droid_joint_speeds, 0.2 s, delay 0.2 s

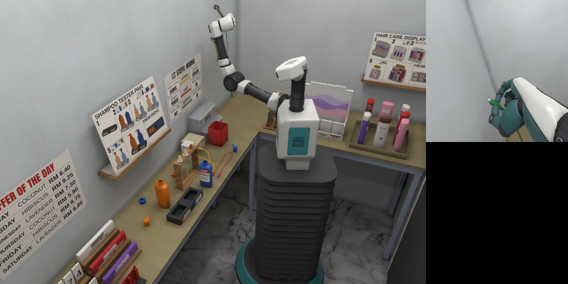R joints 97 32 67 -55 -89 71, 380 -655 699, 53 -69 -49, -64 -71 30, 0, tips 20 35 106, 21 56 108, 6 45 63, -10 43 55, -22 42 51. Torso joints 366. Base. Camera 242 1401 1264, 9 -82 -57, -100 -8 -4

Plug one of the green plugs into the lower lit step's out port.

[-0.01, -0.19, -0.07, 0.01, 0.06, 0.04, 1.00, 0.000, 0.000, 0.000, 0.000, 0.000, 0.000, 0.000, 0.000, 0.000, 0.000, 0.000, 0.000, 0.000, 0.000, 0.000, 0.000, 0.000, -0.003, -0.19]
